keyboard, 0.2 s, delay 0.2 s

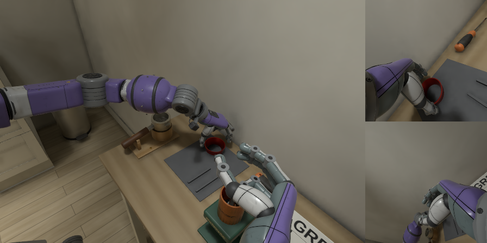R 76 277 227, -46 0 89, 87 17 46, 30, tips 15 24 124, 24 69 125, 6 70 125, -10 40 66. L 111 597 566, 1 100 1, -96 1 -26, 83, tips 15 2 124, 24 -96 126, 6 -96 125, -10 -40 66. Base. Camera 646, 0 66 75, 100 1 0

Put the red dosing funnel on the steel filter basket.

R> x1 L> f3 x1
